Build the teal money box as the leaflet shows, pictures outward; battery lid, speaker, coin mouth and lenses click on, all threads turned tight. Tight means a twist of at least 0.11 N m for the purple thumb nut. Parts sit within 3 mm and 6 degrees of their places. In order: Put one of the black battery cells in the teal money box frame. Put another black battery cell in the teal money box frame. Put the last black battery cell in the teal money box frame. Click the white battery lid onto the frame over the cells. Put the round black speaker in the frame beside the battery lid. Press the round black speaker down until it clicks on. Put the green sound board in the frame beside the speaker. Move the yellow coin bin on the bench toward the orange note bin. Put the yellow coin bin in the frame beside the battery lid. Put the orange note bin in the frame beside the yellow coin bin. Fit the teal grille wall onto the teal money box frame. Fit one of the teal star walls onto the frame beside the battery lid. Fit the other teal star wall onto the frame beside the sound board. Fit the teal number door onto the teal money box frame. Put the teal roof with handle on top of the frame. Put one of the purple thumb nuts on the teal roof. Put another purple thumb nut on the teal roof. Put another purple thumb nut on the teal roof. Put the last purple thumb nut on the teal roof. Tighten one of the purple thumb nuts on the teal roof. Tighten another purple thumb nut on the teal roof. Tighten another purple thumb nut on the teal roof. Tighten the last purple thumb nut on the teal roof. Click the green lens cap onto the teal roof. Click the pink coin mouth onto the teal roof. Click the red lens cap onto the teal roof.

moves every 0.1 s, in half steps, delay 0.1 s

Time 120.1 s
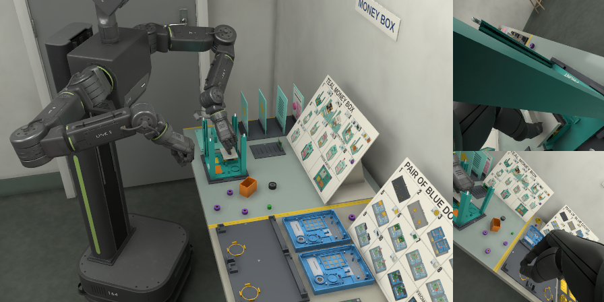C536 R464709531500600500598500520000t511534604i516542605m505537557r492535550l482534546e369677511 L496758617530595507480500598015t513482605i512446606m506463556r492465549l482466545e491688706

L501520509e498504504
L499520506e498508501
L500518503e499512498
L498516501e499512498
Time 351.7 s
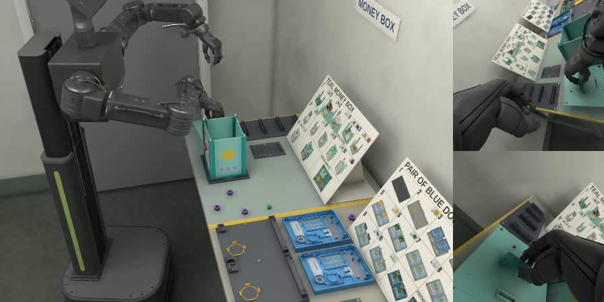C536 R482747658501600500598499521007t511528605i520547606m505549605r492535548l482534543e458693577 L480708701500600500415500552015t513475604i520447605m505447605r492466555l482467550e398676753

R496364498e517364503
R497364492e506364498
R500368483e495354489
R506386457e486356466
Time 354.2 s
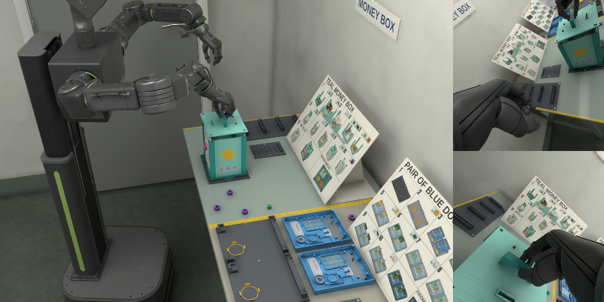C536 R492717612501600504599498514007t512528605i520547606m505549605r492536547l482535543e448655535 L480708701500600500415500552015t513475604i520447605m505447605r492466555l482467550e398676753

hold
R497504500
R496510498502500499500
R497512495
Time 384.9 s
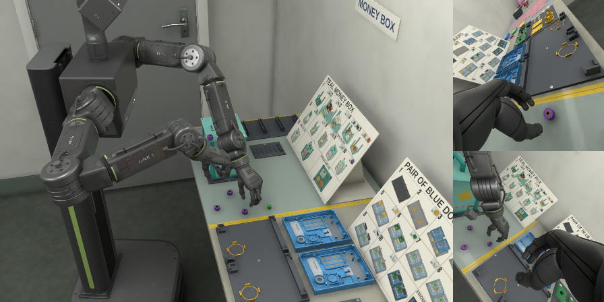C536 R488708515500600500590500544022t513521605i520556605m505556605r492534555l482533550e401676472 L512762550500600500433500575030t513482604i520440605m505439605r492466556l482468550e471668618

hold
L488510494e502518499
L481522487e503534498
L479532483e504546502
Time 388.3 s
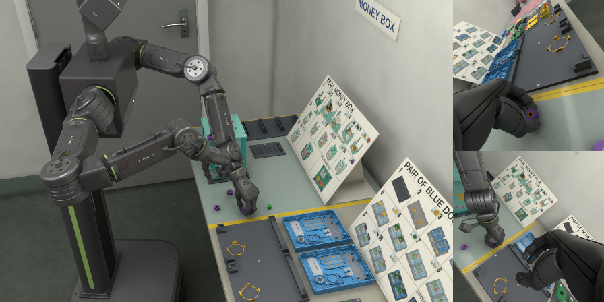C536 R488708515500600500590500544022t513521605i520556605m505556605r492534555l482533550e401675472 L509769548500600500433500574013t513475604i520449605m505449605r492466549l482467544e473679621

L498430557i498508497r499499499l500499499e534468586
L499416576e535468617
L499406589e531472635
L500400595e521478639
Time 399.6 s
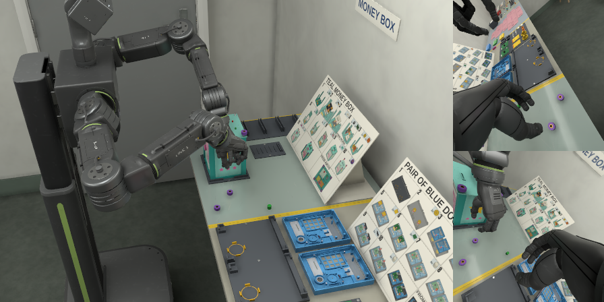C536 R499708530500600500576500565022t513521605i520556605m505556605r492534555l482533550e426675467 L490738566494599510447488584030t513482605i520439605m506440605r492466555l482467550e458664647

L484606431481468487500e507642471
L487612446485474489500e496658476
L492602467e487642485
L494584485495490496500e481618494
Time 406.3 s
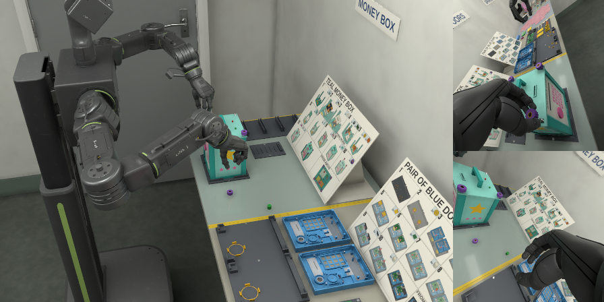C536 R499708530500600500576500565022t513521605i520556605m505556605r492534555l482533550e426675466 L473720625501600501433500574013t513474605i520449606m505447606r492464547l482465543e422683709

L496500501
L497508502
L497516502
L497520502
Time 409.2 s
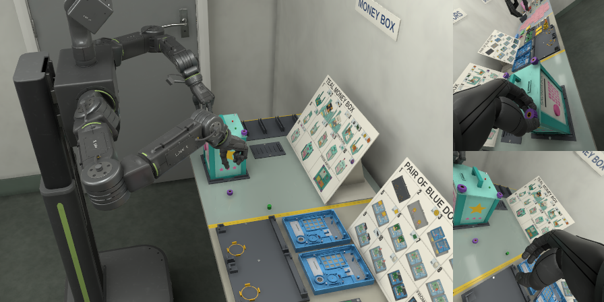C536 R499708530500600500576500565022t513521605i520556605m505556605r492534555l482533550e426675467 L473726625501600500435501576012t513473604i520450605m505447605r492464547l482465543e421686709

L498500501502580499500
L498500501500590500500
L498500501500586500500
L497500500498578501500
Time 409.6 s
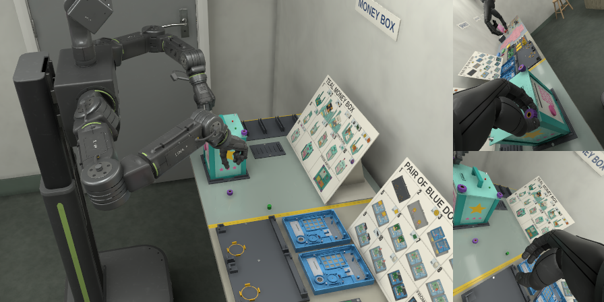C536 R499708530500600500576500565022t513521605i520556605m505556605r492534555l482533550e426675467 L473726626501600501470499596012t513473604i520450605m505447605r492464547l482465543e424686707

L497500500500578500500
L497500500500588500500e550500463
L497500500500596500500e560476456
L497500500500582500500e551458464
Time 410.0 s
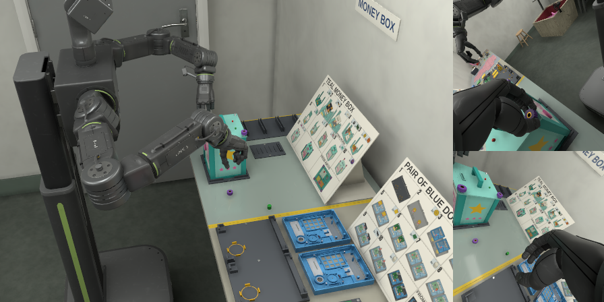C536 R499708530500600500576500565022t513521605i520556605m505556605r492534555l482533550e426675467 L473726626501600501517499599012t513474605i520450605m505448605r492464547l482465543e431686702

L497500500500558500500e540460470
L497500500500532500500
Lt499484495m500507497
hold
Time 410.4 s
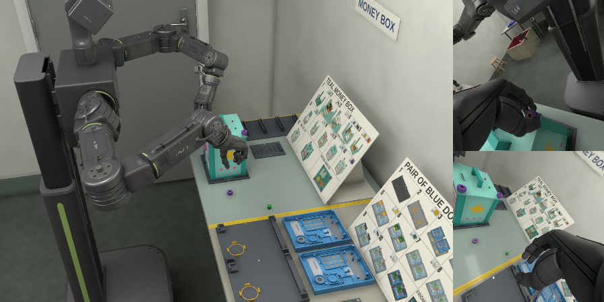C536 R499708530500600500576500565022t513521605i520556605m505556605r492534555l482533550e426675467 L473726626501600500547499588012t514475605i520451605m505449605r492464547l482465543e435681699

hold
hold
R497520517500502500500t500496500i500505500m500504500 Lt499492498i499503499m500504499
R497542534500506500500 L497498500t500499500i500501500m500501500
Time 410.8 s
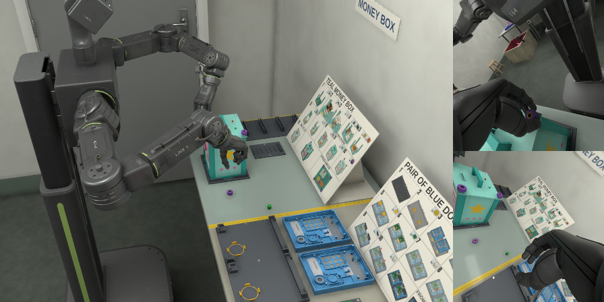C536 R499708530500600500576500565022t513521605i520556605m505557605r492534555l482533550e426675467 L473726626501600500548499588012t514475605i520451605m505449605r492464547l482465543e435681698

R498570553500508500500m500504500 L497488500t500501500i500499500m500499500e503488498
R497588566500510500500e526492509 L498478501t500501500i500498500m500498500e503476498
R496600574499512498500e559490522 L498472501t500501500i500497500m500497500e500472497
R493604578499514498500e572496530 L497470502t500502500i500497500m500497500e501466502
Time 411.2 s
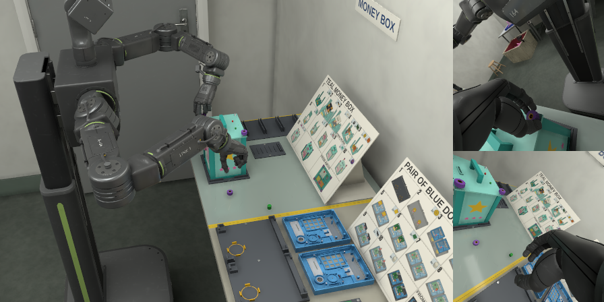C536 R499720539499600500579500561031t513518605i520561605m505561605r492534555l482533550e432674469 L473724625501600501548499588017t514478605i520449605m505447605r492464547l482465543e436678698

R495606579500514500500e582498540 L495460511500492500500t500505499i500492500m500493500r500501503l500502502e493458507
R496606581502512499500 L494454523500484500500t499504499l500501502e480450517
R496606581502512499500 L493456539500470500500i500494500r500502506l501502505
R494606582502512499500 L491468550498462501500t499501500r500501503l500501503
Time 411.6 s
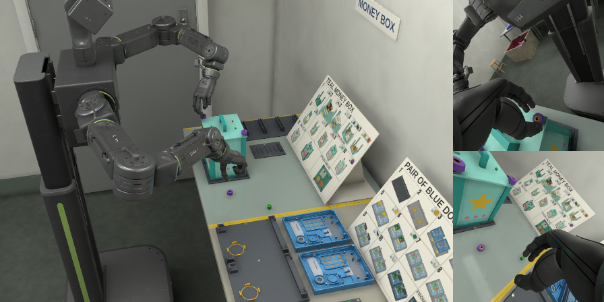C536 R499738551499600500584501555031t513518605i520561605m505561605r492534555l482533550e446675476 L473718628501600501543499590027t513481604i520442605m505441605r492465549l481466544e432671701

R495604579500514497500 L490478558498456501500
R495598577500512497500 L489484561498454501500r500500502l500500501
R496582564500510497500 L489486561500452500500l501500501
R497562548502508499500 L489486561500452500500
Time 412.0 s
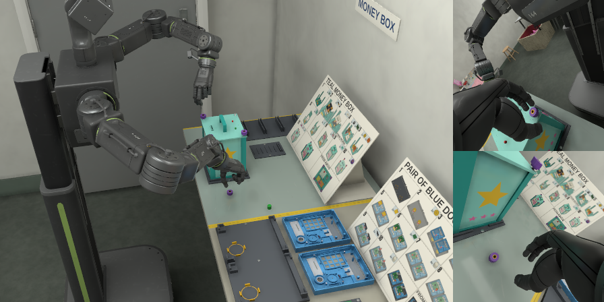C536 R498755564500600499587501549031t513518605i520561605m505561605r492534555l482533550e459682487 L471714637501600500520500598029t513482604i520440605m505440605r492466553l482467547e421670709

R498536528502506499500e527524535 L490488558500452500500r500500502l500500501
R496518512e514506517 L488488560500452500500l500500501
Re507502510 L491488560500452500500l500500501
L491486560500452500500r500500501l500500501
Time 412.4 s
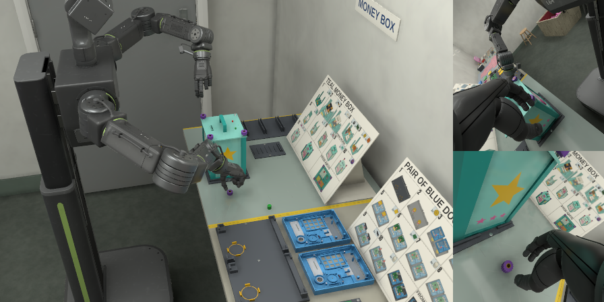C536 R498762569500600500589500546031t513518605i520561605m505561605r492534555l482533550e463685491 L470712647501600500492500600029t513482604i520440605m505440605r492466555l482467549e409670715

L491486560501454502500
L491486560501452502500
L490486558500452500500l501500501
L490486558500452500500
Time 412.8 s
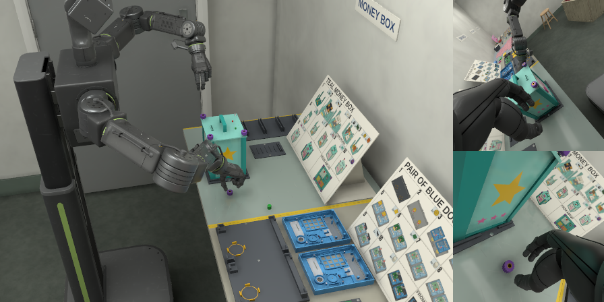C536 R498762569500600500589500546031t513518605i520561605m505561605r492534555l482533550e463685491 L469710657500600501465499593029t513482604i520440605m505440605r492466555l482467549e398670718

L488486560500454500500
L490488558500454500500
L491488560500452500500
L491488560500452500500
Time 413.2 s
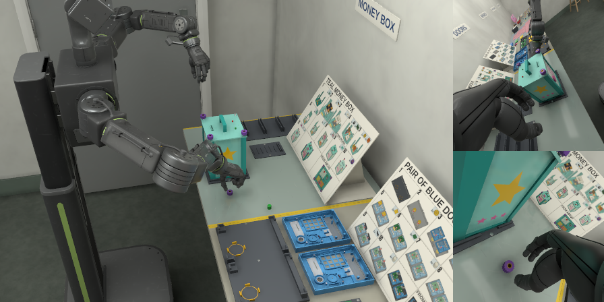C536 R498762569500600500589500546031t513518605i520561605m505561605r492534555l482533550e463685491 L467708668500600500440500580029t513482604i520440605m505440605r492466556l482467550e388672720

L491486560500452500500
L491486560500452500500
L491486560500452500500
L490488558500452500500
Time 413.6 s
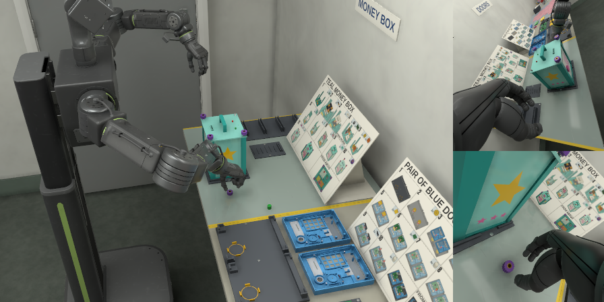C536 R498762569500600500589500546031t513518605i520561605m505561605r492534555l482533550e463685491 L466706678500600500421500561029t513482604i520440605m505440605r492466556l482467550e379673720

L490490558500454500500
L488494557502454499500
L492510547502464499500
L494524533503474500500
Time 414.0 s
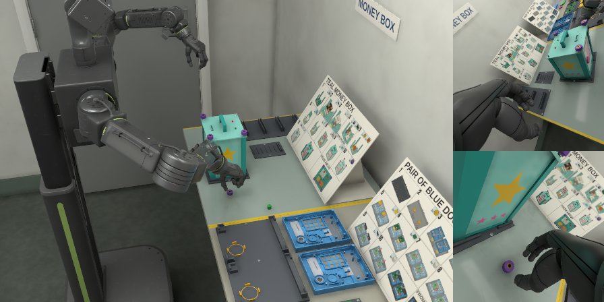C536 R498762569500600500589500546031t513518605i520561605m505561605r492534555l482533550e463685491 L465704688500600500407500537029t513482604i520440605m505440605r492466556l482467550e373674720

L495524518501486502500
hold
hold
hold
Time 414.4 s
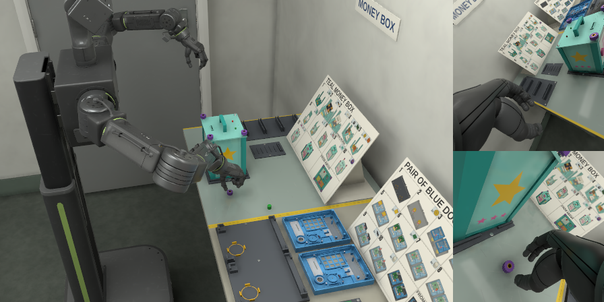C536 R498762569500600500589500546031t513518605i520561605m505561605r492534555l482533550e463685491 L464708691499600500404500529029t513482604i520440605m505440605r492466556l482467550e372675720

hold
hold
hold
R500500497 L499498496
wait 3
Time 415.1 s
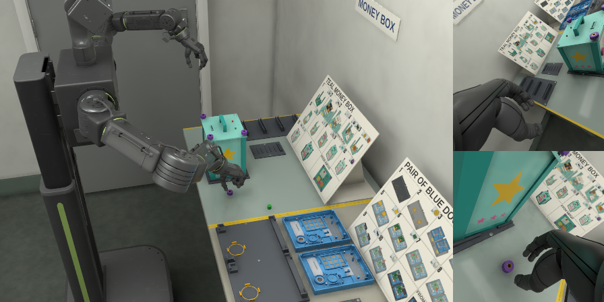C536 R498762569500600500589500546031t513518605i520561605m505561605r492534555l482533550e463685491 L464708691499600500404499529029t513482604i520440605m505440605r492466556l482467550e372675720

hold
R494510509
R490522517
R489532520
R491534516
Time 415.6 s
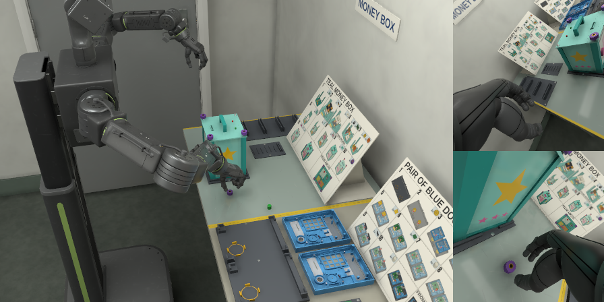C536 R497764571500600500589500546031t513518605i520561605m505561605r492534555l482533550e464687493 L464708691500600500404499529029t513482604i520440605m505440605r492466556l482467550e372675720

R493534507
R495530503
R497520500
hold
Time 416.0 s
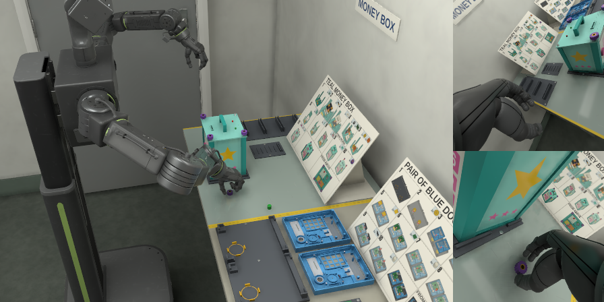C536 R497770572500600500589500546031t513518605i520561605m505561605r492534555l482533550e465691495 L464708691499600500404499529029t513482604i520440605m505440605r492466556l482467550e372675720

hold
hold
Rt500504500i500498500m500497500
Rt500507500i500496500m500495500
Ri500496500m500495500
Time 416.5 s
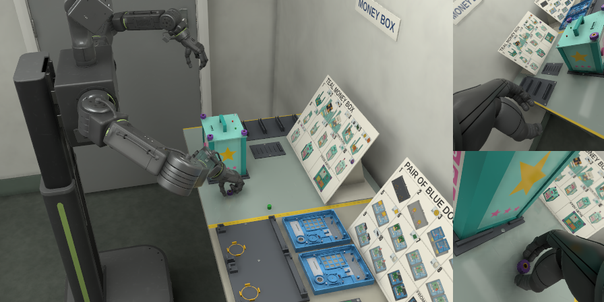C536 R497770572500600500589500546028t513519605i520560605m505560605r492534555l482533550e465691495 L464708691499600500404499529029t513482604i520440605m505440605r492466556l482467550e372675720

Rt500505500i500496500m500495500
Rt500504500i500496500m500495500
Rt500505500i500496500m500495500
Rt500505500i500496500m500495500
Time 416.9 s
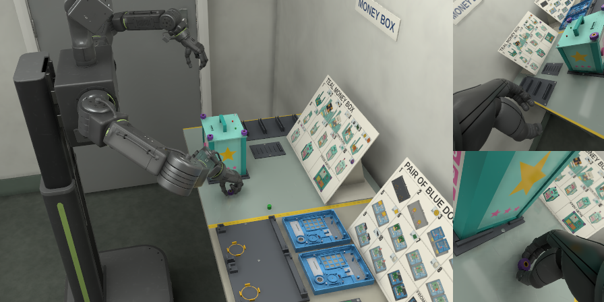C536 R497770572500600500589500546017t513525605i520555605m505554605r492534555l482533550e465691495 L464708691499600500404499529029t513482604i520440605m505440605r492466556l482467550e372675720

Rt500501499i500499500m500499499
Rt500507497i500498499m500497498
Rt501513495i499495498m500495497r500500498l501500498
Rt501517495i499493498m499493497
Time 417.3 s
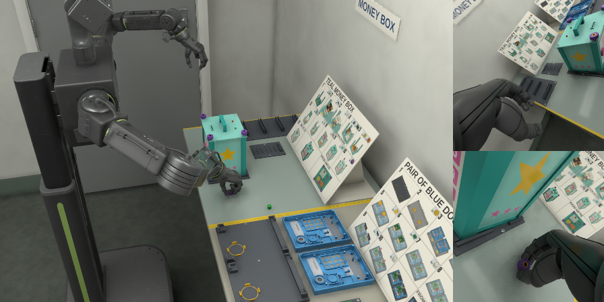C536 R497770572500600500589500546015t513526604i520554605m505553605r492534555l482533550e464691495 L464708691499600500404499529029t513482604i520440605m505440605r492466556l482467550e372675720

Rt501515495r500500497
Rt501514496l501500498
Ri499492498r500500498
Rt502513496r500500498l500500498
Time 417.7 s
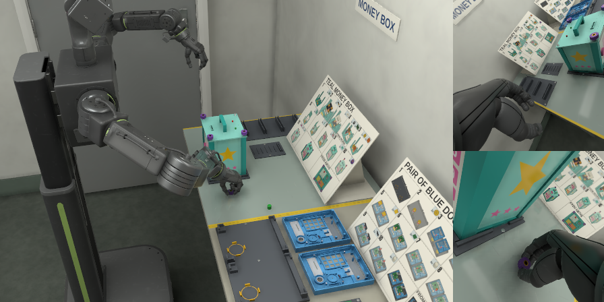C536 R497770572500600500589500546013t512528604i520555605m504552605r492534552l483533547e465691495 L464708691499600500404499529029t513482604i520440605m505440605r492466556l482467550e372675720

hold
Rr500500498l500500498
R497488500
R497468500i499491497r500500498l500500498
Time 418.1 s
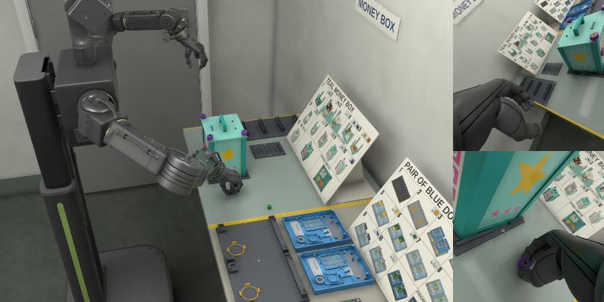C536 R497770572500600500589500546013t513528604i520555605m504552605r492534550l482533545e464691495 L464708691499600500404499529029t513482604i520440605m505440605r492466556l482467550e372675720

R499438498e499462488
R499410498e497448485
R499386498r499501499l500501499e492438479
R497372500e490432478
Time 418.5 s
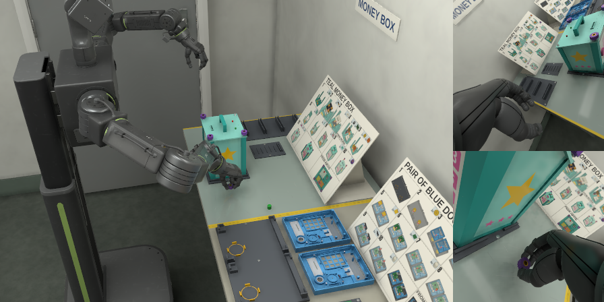C536 R497760572500600500589500546012t513528604i520554605m504551605r492534549l482533544e464683493 L464708691499600500404499529029t513482604i520440605m505440605r492466556l482467550e372675720

R498364501500498500500
R499362508500494500500
R500366524498490501500m501495498r500501499l500501499
R503374547498482501500
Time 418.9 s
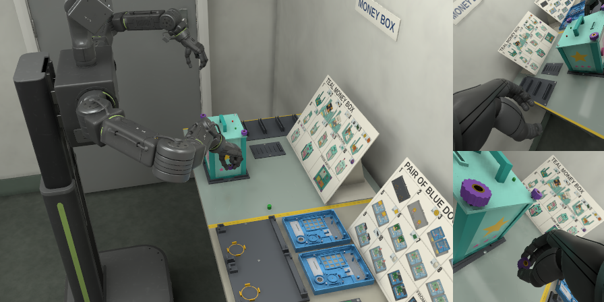C536 R497738573501600500588499547012t513528604i520554605m504551605r491535548l482534543e462673490 L464708691500600500404500529029t513482604i520440605m505440605r492466556l482467550e372675720

R504392573500472500500e529438548
R506412596500464500500
R507432612500458500500
R508452619500454500500
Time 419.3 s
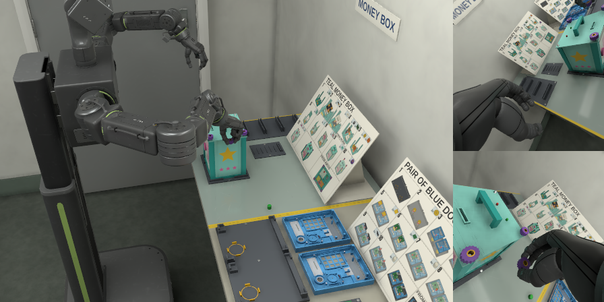C536 R498720585500600499580500560012t513528604i520554605m506551605r492535547l482535543e468663499 L464708691499600500404499529029t513482604i520440605m505440605r492466556l482467550e372675720

R508464624502452499500
R508474626503452500500e542484602
R508476626503452500500
R509476625502452499500
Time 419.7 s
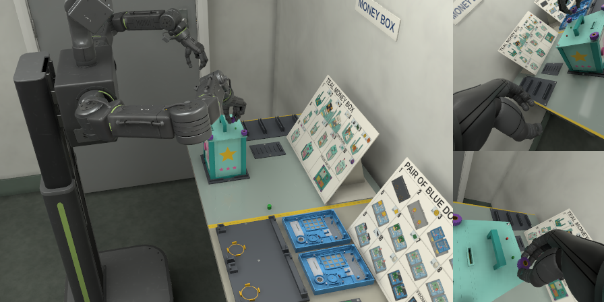C536 R500714606500600499560501580012t513528604i520554605m506551605r492535547l482535543e475660516 L464708691499600500404499529029t513482604i520440605m505440605r492466556l482467550e372675720

R509488621503452498500
R507508612503456498500
R507530588503466500500
R505546555503478500500
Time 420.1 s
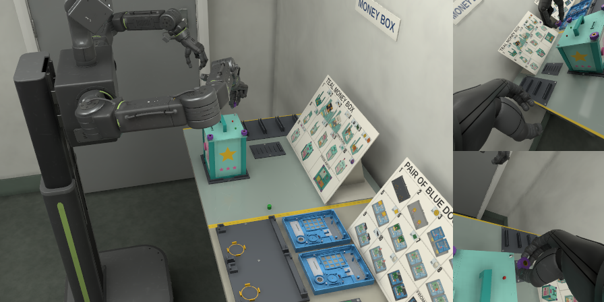C536 R501713626500600499537501593012t513528604i520554605m506551605r492535547l482535543e479663533 L464708691499600500404499529029t513482604i520440605m505440605r492466556l482467550e372675720

R503546525
R499532506
hold
hold
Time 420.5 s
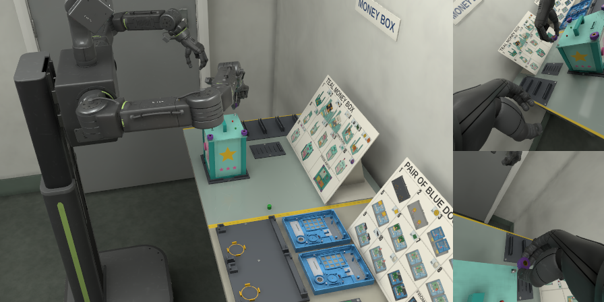C536 R502720632500600500530500595012t513528604i520554605m506551605r492535547l482535543e480667536 L464708691499600500404499529029t513482604i520440605m505440605r492466556l482467550e372675720

hold
hold
R500508497e500496503
R501516494e500502500
